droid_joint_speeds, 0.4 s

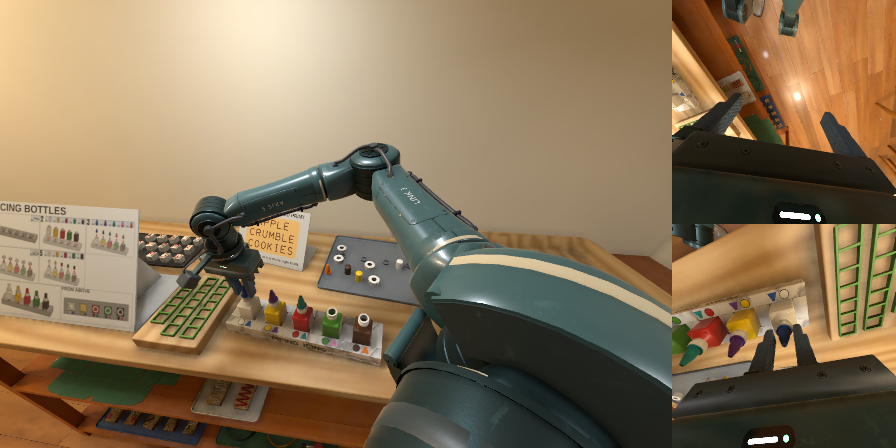R joints 101 38 -109 97 -88 80 -62, 492 -195 114, 5 -9 -99, 87 48 0, 25. L joints 114 48 -85 126 -63 98 -99, 316 156 280, 0 0 -100, 0 100 0, 110. Torso joints 388. Base. Head -48 31. Camera 89 -67 518, 57 -63 -52, -74 -67 0

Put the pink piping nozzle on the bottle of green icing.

[0.18, 0.15, 0.09, 0.15, 0.12, 0.20, -0.03, 0.74, 0.00, 0.00, 0.00, 0.00, 0.00, 0.00, 0.00, 0.00, 0.000, 0.000, 0.000, 0.000, 0.00, 0.00]
